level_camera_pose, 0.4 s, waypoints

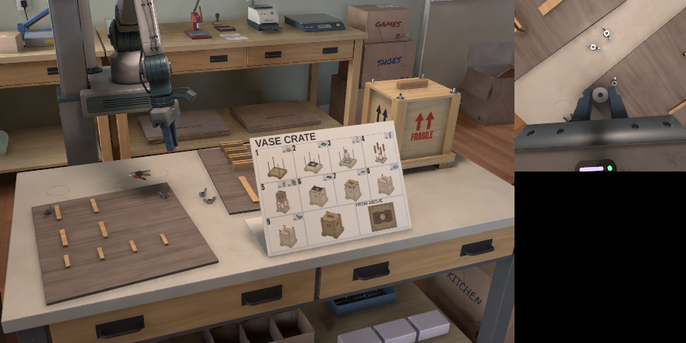R -241 609 1431, 14 99 -4, -18 -1 -98, 25. Base. Camera 776, 1 44 90, 100 -1 0
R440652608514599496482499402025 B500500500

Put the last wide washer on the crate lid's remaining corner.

R474639629514599496483499402017
